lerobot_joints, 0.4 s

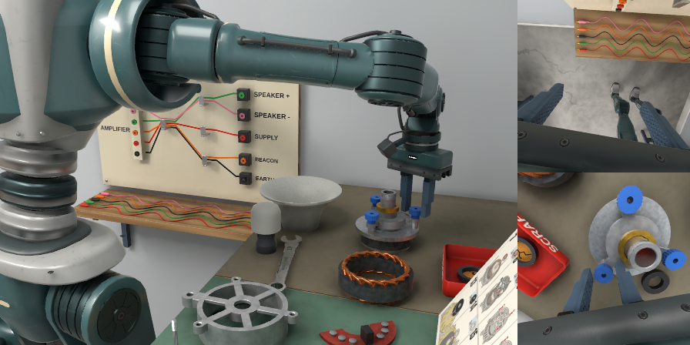R joints 76 70 -94 79 -91 73 -155, 454 -491 83, 0 0 -100, 29 96 0, 33. L joints 72 -23 59 101 103 115 110, 442 372 251, 0 0 -100, 0 -100 0, 110. Torso joints 499. Base. Camera -543 -737 481, 81 49 -31, 51 -86 -2
{"right_j1.pos": 75.8, "right_j2.pos": 70.4, "right_j3.pos": -93.6, "right_j4.pos": 78.7, "right_j5.pos": -91.5, "right_j6.pos": 72.6, "right_j7.pos": -154.7, "right_grip.pos": 30, "left_j1.pos": 72.2, "left_j2.pos": -23.3, "left_j3.pos": 59.1, "left_j4.pos": 100.7, "left_j5.pos": 103.1, "left_j6.pos": 115.5, "left_j7.pos": 110.1, "left_grip.pos": 100, "t1.pos": 498.5, "forward.pos": 0.0, "left.pos": 0.0, "turn_left.pos": 0.0}

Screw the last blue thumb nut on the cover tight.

{"right_j1.pos": 75.5, "right_j2.pos": 70.4, "right_j3.pos": -93.2, "right_j4.pos": 78.7, "right_j5.pos": -91.5, "right_j6.pos": 72.5, "right_j7.pos": -142.3, "right_grip.pos": 19, "left_j1.pos": 72.2, "left_j2.pos": -23.3, "left_j3.pos": 59.1, "left_j4.pos": 100.7, "left_j5.pos": 103.1, "left_j6.pos": 115.5, "left_j7.pos": 110.1, "left_grip.pos": 100, "t1.pos": 498.5, "forward.pos": 0.0, "left.pos": 0.1, "turn_left.pos": 0.0}
